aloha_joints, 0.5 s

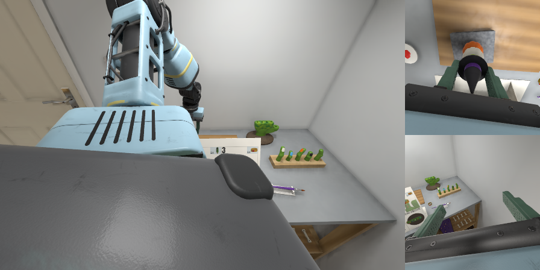R joints 85 44 -20 137 -110 81 19, 434 -141 506, 70 64 -31, 71 -66 23, 110. L joints 14 132 -61 103 -30 35 21, 205 668 171, -1 1 -100, 92 -40 -2, 49. Torso joints 457. Head 75 38. Camera 104 83 606, 20 76 -62, 97 -26 0
[0.247, 2.309, -1.058, 1.793, -0.516, 0.609, 0.375, 0.45, 1.492, 0.762, -0.356, 2.395, -1.917, 1.409, 0.337, 1.00, 0.457, 1.310, 0.663]

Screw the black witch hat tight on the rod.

[0.500, 2.209, -1.095, 1.784, -0.858, 0.740, -0.452, 0.35, 1.496, 0.760, -0.360, 2.395, -1.919, 1.412, 0.339, 1.00, 0.457, 1.309, 0.663]
